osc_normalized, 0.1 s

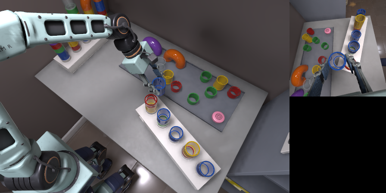R 505 -109 236, 12 -47 -87, -97 -23 0, 54. Base. Camera 223 -290 827, 32 29 -90, 60 -80 -5

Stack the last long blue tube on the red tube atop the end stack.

[0.000, 0.000, 0.000, 0.000, 0.000, 0.000, 0.33, 0.000, 0.000, 0.000]
